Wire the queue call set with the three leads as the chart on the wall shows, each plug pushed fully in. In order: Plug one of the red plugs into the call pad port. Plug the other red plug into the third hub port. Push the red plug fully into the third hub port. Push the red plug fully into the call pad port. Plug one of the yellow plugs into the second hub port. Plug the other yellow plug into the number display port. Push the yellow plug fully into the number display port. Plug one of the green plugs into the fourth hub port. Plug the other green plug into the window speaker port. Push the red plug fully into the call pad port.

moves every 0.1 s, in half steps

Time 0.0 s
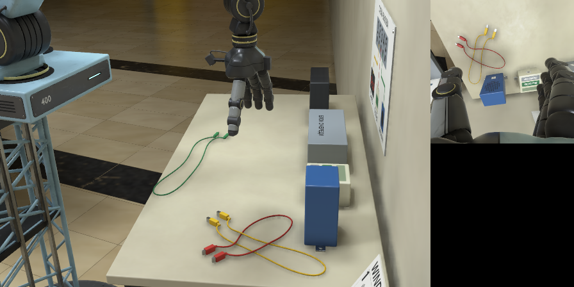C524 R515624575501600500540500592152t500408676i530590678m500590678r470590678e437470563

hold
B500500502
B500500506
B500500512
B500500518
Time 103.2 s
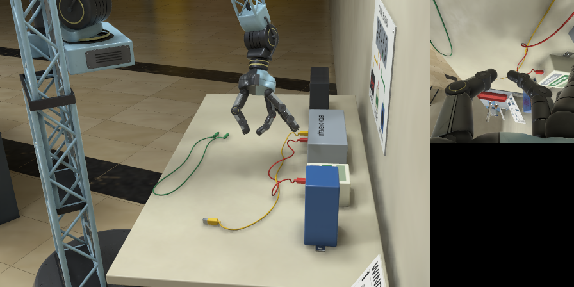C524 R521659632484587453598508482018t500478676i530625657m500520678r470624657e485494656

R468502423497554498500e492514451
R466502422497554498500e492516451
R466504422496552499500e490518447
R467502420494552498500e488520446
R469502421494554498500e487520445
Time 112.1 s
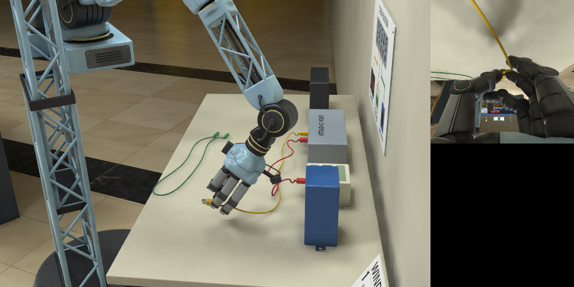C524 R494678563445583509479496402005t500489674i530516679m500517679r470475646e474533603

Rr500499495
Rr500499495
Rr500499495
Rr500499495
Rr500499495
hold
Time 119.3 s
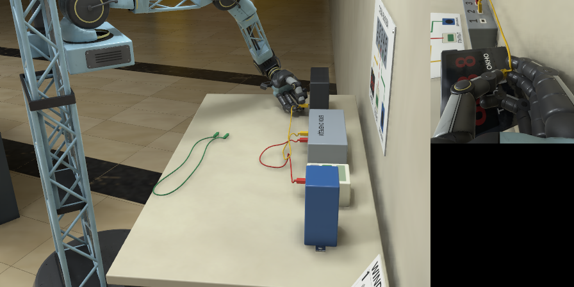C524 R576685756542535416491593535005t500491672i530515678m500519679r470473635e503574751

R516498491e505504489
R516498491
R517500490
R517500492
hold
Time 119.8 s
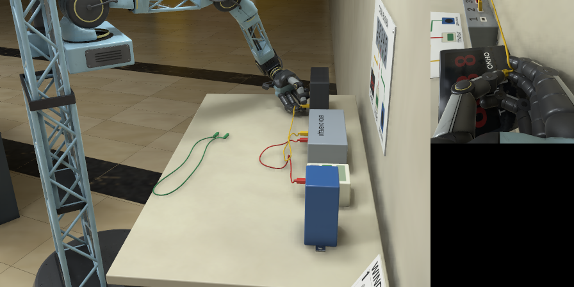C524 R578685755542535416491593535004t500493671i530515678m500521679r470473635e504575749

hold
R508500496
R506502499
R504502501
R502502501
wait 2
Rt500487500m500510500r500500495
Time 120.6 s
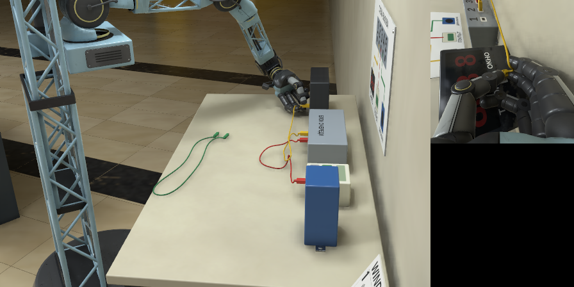C524 R577685755542535416491593535004t500493671i530515678m500520679r470473635e504575750

Rt500488499m500509500
Rt500489497m500509499r500500495
Rt500491501m500506500r500500495
Rt500495504m500501499r500501495
Rt500497506m500499500r500501495
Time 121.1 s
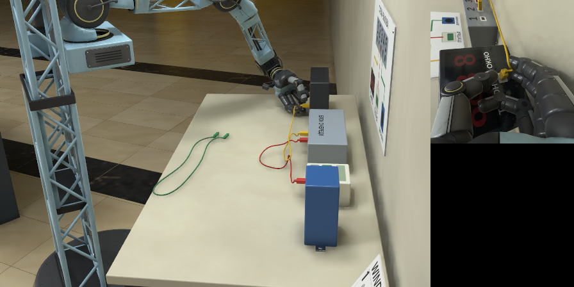C524 R578685755542535416491593535027t500479671i530515678m500529679r470473627e504575750

Rt500500504m500498500r500501495
Rm500499500r500501495
Rt500500501r500501495
hold
Rt500499501r500500499
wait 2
R500500507m500501500
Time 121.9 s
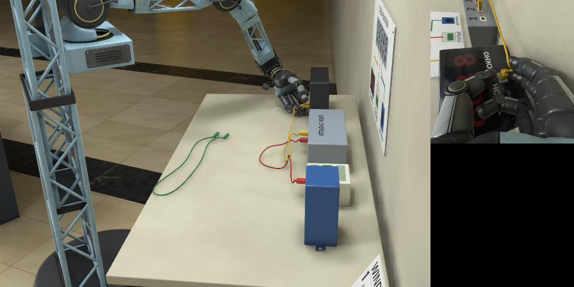C524 R578685755542535416491593535027t500477676i530515678m500528678r470475619e504575750

R500498514
R498496525506500502500
R496492534513500502500
R497488544525498502500
R495486550537498503500e517440468
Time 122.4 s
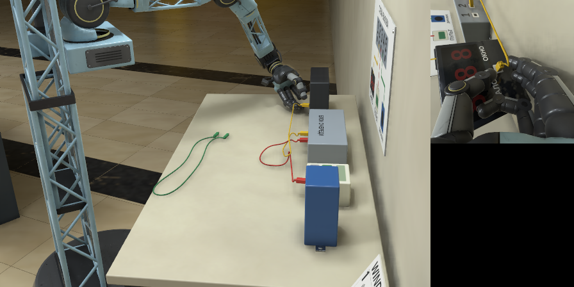C524 R578684763542546422490588546028t500477676i530515679m500529678r470475619e504571750

R492482543545500504500
R493482529551500503500
R494482515554500503500
R493484510554500503500e526418401
R493484507555502501500e523428395
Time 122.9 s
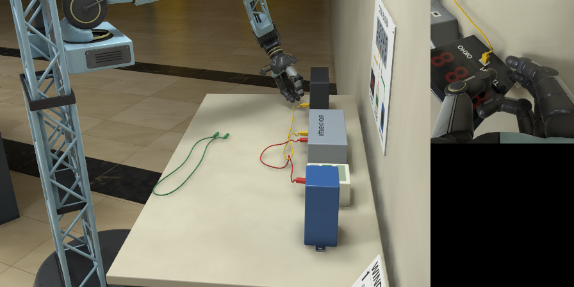C524 R575681771542576451488558581028t500477676i530514678m500529678r470475619e510550732

R493486507554502498500e516434397
R492486509553502497500e512444404
R490486508547504498500e507454411
R487482505534504499500
R485482504522502500500
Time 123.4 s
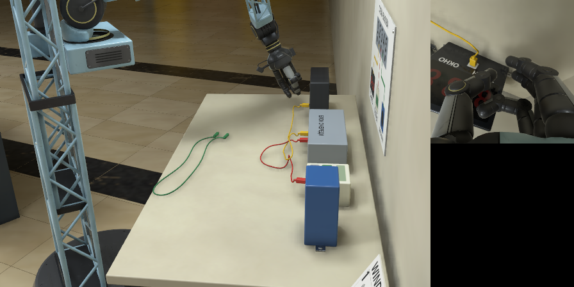C524 R572677774544588482492523597028t500477676i530514678m500529678r470475619e512536710

R491486503
R496496499
hold
hold
R498482489504502493500t500498500i500541507m500497499r500512528
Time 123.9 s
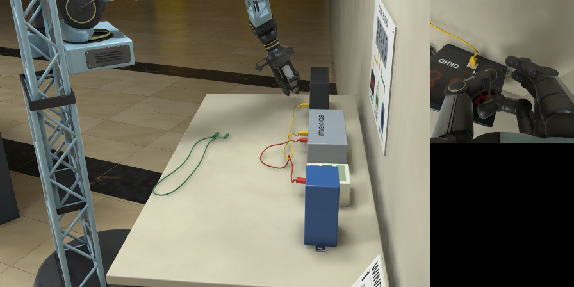C524 R571675774544588485492521598028t500477676i530516679m500529678r470475620e512534707

R498468474509506487500i500610479m500494499r500573563e492466473
R495472458513512477500r500647533e496476456
R494488445516516470500m500496500r500635503e500488454
R493500442516518465500t500503499i500518486m500497499r500580474e503500463
R493504439516520462500t500500501i500506495m500500501r500524483e509516470
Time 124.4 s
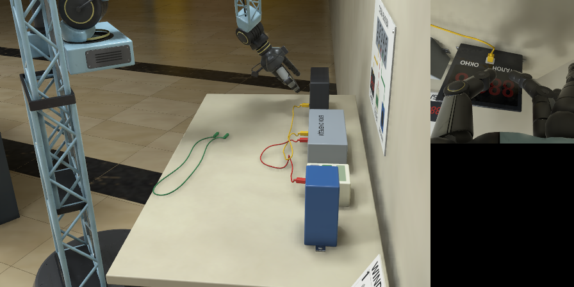C524 R570670761564576489509507599023t500477675i530622659m500522677r470620661e511528697

R493518449511518469500t500501500i500502498m500499500
R496532466508512477500t500499500i500501499
R497526483503506485500m500499500
R499510494
hold
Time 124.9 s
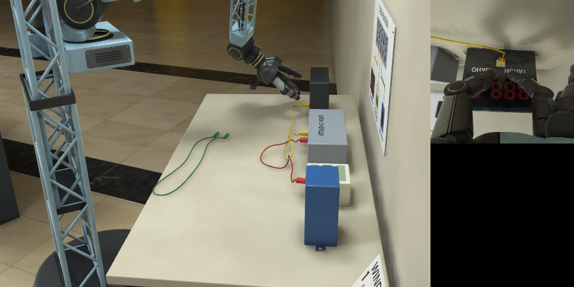C524 R570675754573567487517500598023t500476676i530624657m500522678r470625657e513536695

hold
hold
hold
R511508498
R522518496
R525528495
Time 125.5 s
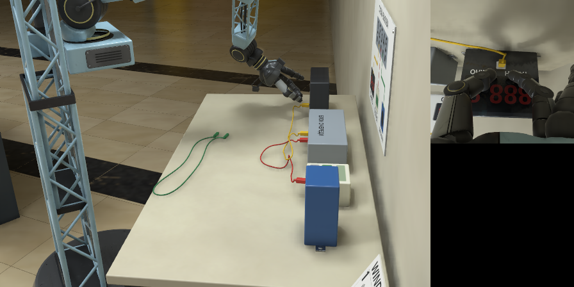C524 R573678754573567487517500598023t500476676i530624657m500522678r470625657e514538695

R521530495
R511530498
R503526499
R500520500e505522496
R500514500
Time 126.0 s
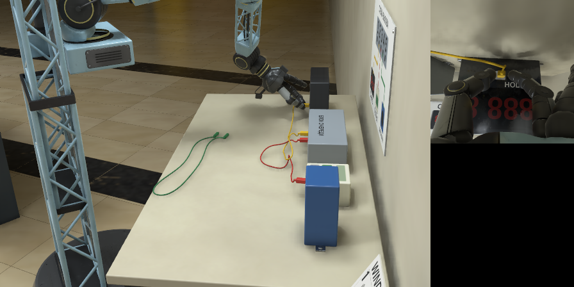C524 R575685753573567487517500598023t500476676i530624657m500522678r470625657e515544696

R501508498
hold
hold
hold
Rt500503500m500497500
Rt500504500m500495500
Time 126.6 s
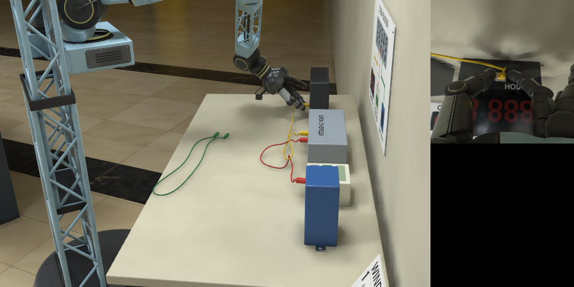C524 R575685753573567487517500598020t500477676i530624657m500521678r470625657e516545695

Rt500504500
Rt500504500m500495500
Rt500504500m500495500
Rt500501500m500499500
Rt500509496i500497503m500485493r500498502
Rt500520491i500494505m500470484r500494505
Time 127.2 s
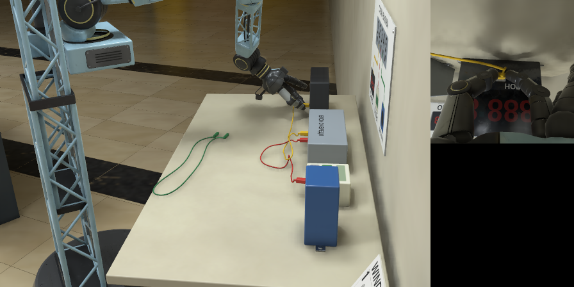C524 R575685753573567487517500598011t500481675i530623658m500515677r470624658e516545695

Rt500527486i500493506m500461476r500492507
Ri500492506m500462478r500492506
Rt500526487i500492506m500462478r500492506
Ri500492506r500492506
Ri500492505r500492505
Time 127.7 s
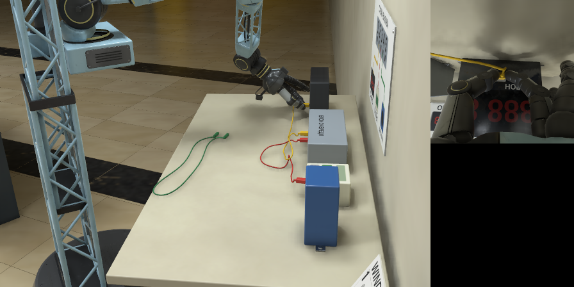C524 R576686753573567487517500598009t500482675i530611667m500515677r470612668e516546695

Ri500492505r500492505
Ri500492505r500494504
Ri500515489r500515489
Ri500515489r500515489
Ri500515489
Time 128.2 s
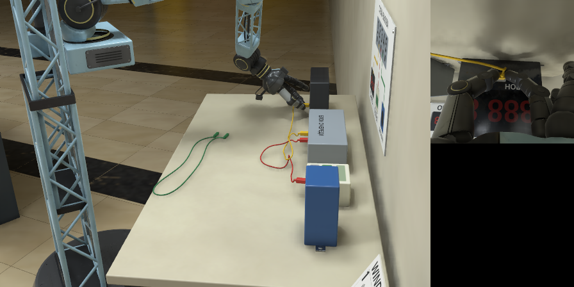C524 R576686753573567487517500598009t500482675i530618662m500515677r470618662e516546695

Ri500510492r500510492
hold
hold
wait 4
R498498499
hold
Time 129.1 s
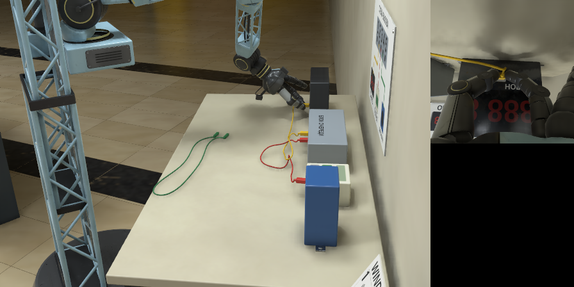C524 R576686753573567487517500598009t500482675i530626656m500515677r470626656e516545695

R499498497
R501498496
R503498495
R506500494
R508500496
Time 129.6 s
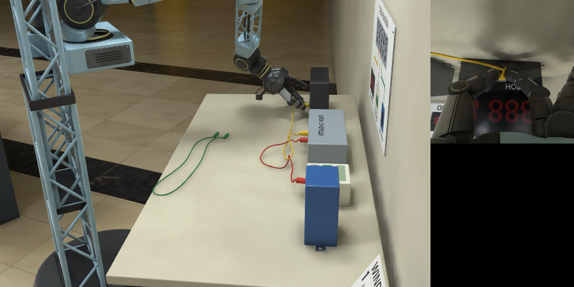C524 R576686753573567487517500599009t500483675i530626656m500515677r470626656e516545695

R512498493500502500500
R514498493
R514498493
R514500493
hold
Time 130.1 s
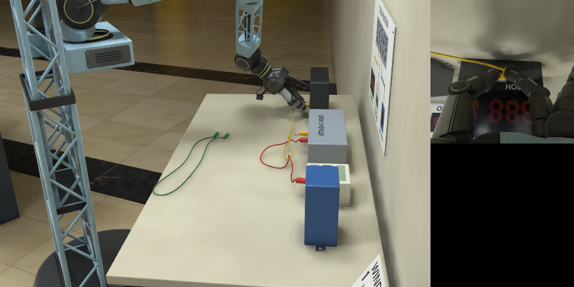C524 R576686753573567487517500599009t500483674i530626656m500515677r470626656e516545695

R511498495
R508498496
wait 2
R508498496t500513495m500479491
Rt500500501m500499500
Rt500499500m500500501
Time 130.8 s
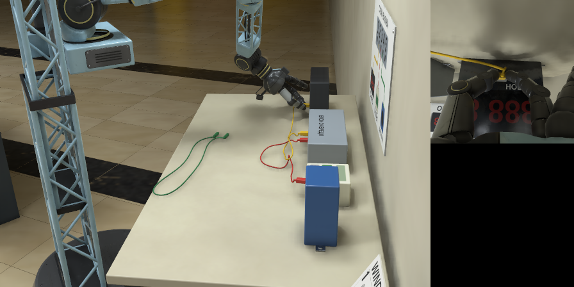C524 R576686752573567487517500598011t500482675i530626656m500516677r470626656e516545695

Rm500500499
R503500499t500499499m500499499
R500500500m500500499
Rt500496500m500502500
Rt500496500m500503500
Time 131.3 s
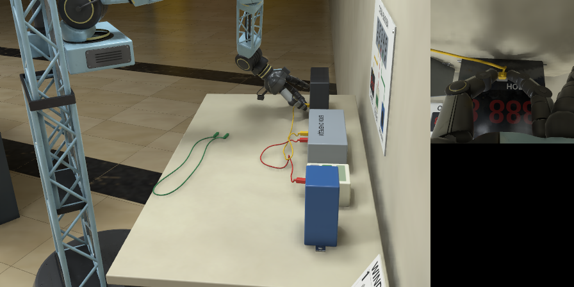C524 R577685752573567487518500598017t500479675i530626656m500519677r470626656e516545695

Rt500498500
Rt500499500m500502500
Rt500499500i500499501m500502500r500499501
R497500501t500498501
hold
R494500501t500498501
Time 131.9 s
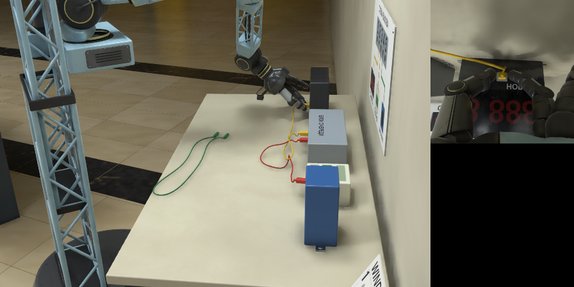C524 R577685752573567487518500598023t500476675i530625656m500522677r470625657e516545695

R494496501
R494490501
R494482501m500501501
R492474502
R483464503
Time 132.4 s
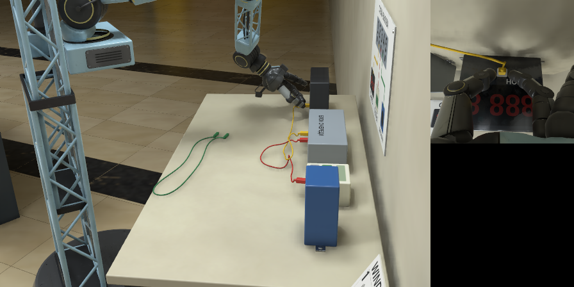C524 R575682753573567487518500598025t500475676i530625656m500523678r470625657e515542695

R473454504e490462493
R471454504
R476464503
R486478503
hold
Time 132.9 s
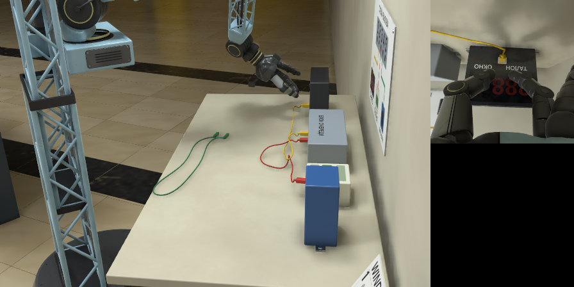C524 R568672754573567487518500598025t500475676i530625656m500523678r470625657e512533694

hold
hold
hold
Rt500496502m500503501
Rt500480506m500519505
Rt500456506m500543505
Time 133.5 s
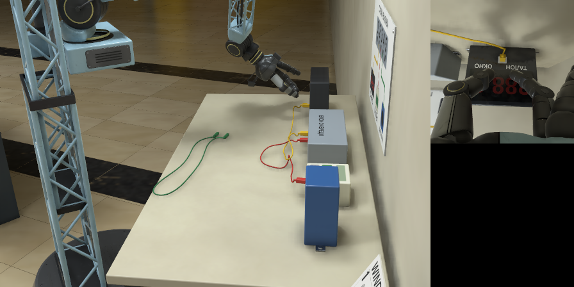C524 R568672754573567487518500598036t500470678i530625656m500529680r470625657e512533694

Rt500441499m500557499
Rt500450494m500547494
Rt500468493m500527494
Rt500486495
hold
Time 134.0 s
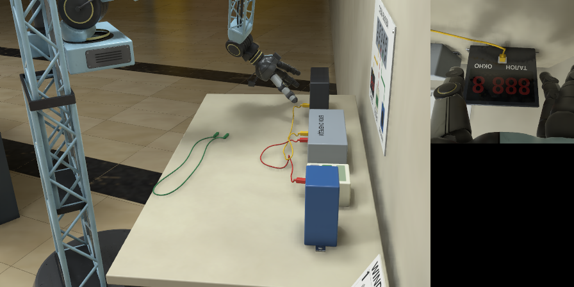C524 R568672754573567487518500598152t500409677i530625656m500589679r470625657e512533694

hold
R495492497495494504500t500502500m500497500
R492484494492490509500t500506500m500494500
R487482494490488510500t500509500m500491500
R487484491488488511500t500510499m500490499
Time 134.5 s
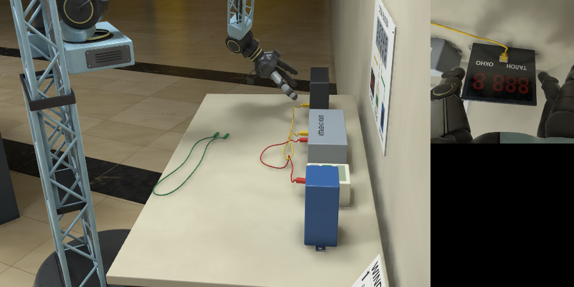C524 R567669753571570488511506599146t500414677i530625656m500583679r470625657e510528694

R485486487487484513500t500509499m500490499
R481486485485482514500t500508499m500490499
R476488482485480519500t500507500m500490500
R475490483485480519500t500507500m500490500
R474492482485480519500t500507500m500489500e483464489
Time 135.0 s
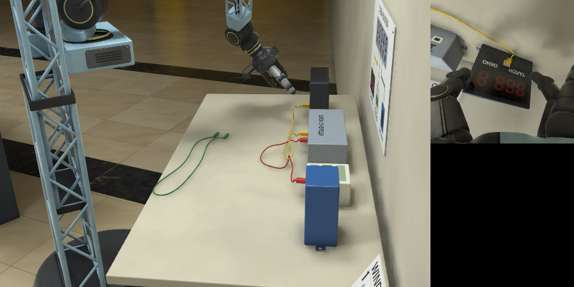C524 R561666749562577489492520598117t500427676i530625656m500567678r470625657e506517693

R471494478487480520500t500507500m500489500e482466488
R471494475488480518500t500508500m500489500e481464489
R466496475489478519500t500508500m500489500
R464496475489478519500t500509500m500488498
R465498474491480520500t500509500m500488493
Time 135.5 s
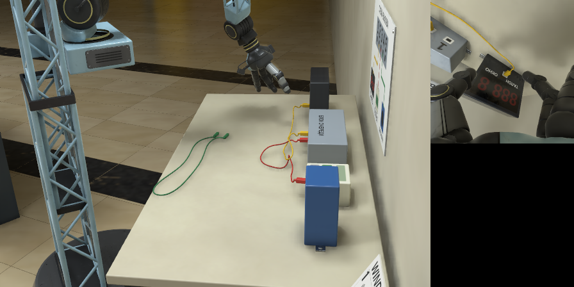C524 R552665742550586491468528590089t500437676i530625657m500549677r470625657e501507690

R461500471491478520500t500509500m500489488
R460500470494478520500t500509500m500490485
R458502466494478520500t500509499m500491489
R456504465495478521500t500509496m500490495e483478482
R456504468498478521500t500510490m500490498e487482477
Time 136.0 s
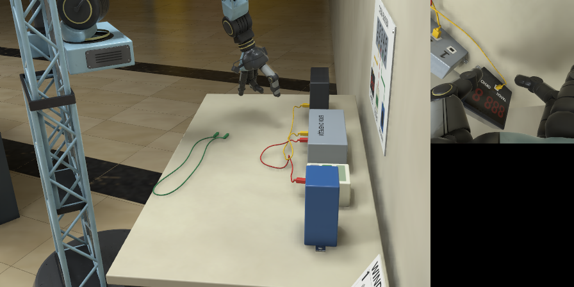C524 R540666734535593495444526579058t500450675i530625657m500532661r470625657e496500687

R456506465499480519500t500511486m500489499e487482477
R454508464500480517500t500511486m500495500
R453510466502480518500t500510490m500495500
R456508465503482517500t500508495
R456510465504482515500t500507499
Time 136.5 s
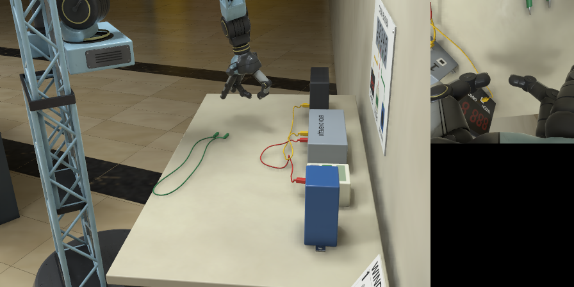C524 R528668725521598501427515567031t500467657i530625657m500521660r470625657e492495681

R454512464507484514500t500506501e495500461
R456512465508484513500t500506501e496502456
R458514466509484511500t500505500e495504458
R458516469510486510500t500505500e496508459
R461516469512488508500t500501499i500499501m500498499r500499501e498510457
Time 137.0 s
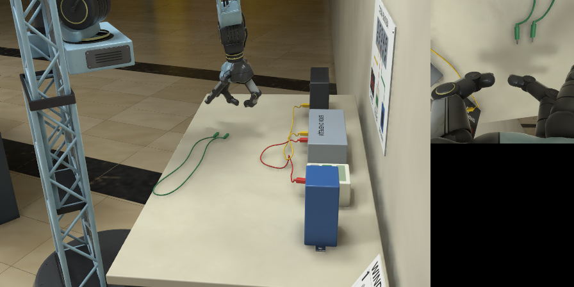C524 R516671716509599511416502555022t500475658i530625657m500520660r470625657e491496670

R462516467510488507500t500503498i500497503m500493497r500495504e499510456
R464516471511488505500t500502500i500499500m500500501r500499500
R465518474512488503500t500502500i500499500m500498500r500499500
R467520473512488501500t500501501i500502498m500504502r500503497
R472520474511490498500r500502499
